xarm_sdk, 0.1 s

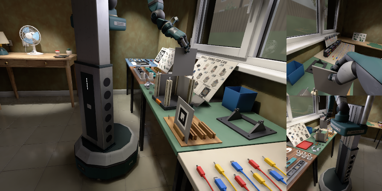R 40 -591 1037, 40 -39 -83, -65 -76 4, 0, tips 15 38 125, 23 52 126, 7 53 125. Base. Camera -762 -878 1095, 77 52 -36, 57 -82 5
arm.set_servo_cartesian([40.2, -591.0, 1037.0, 177.3, -33.8, -39.1])
arm.set_gripper_position(0)
arm.move_thumb(15.0, 38.4, 124.5)
arm.move_index(23.4, 51.9, 125.9)
arm.move_middle(6.8, 53.4, 125.3)
base.move(0.0, 0.0, 0.0)

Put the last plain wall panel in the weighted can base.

arm.set_servo_cartesian([39.1, -590.6, 1022.4, 177.0, -33.8, -39.0])
arm.move_thumb(17.9, 52.0, 119.8)
arm.move_index(21.4, 43.7, 122.7)
arm.move_middle(6.0, 49.0, 122.9)
